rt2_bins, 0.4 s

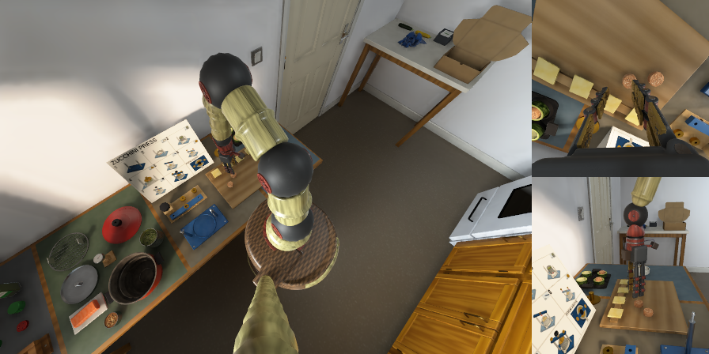R 495 -109 79, 1 0 -100, -42 91 -1, 47. Base. Camera 19 144 986, 29 -33 -90, -75 -66 0

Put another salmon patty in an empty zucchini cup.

0 118 140 124 128 129 129 164 128 128 128
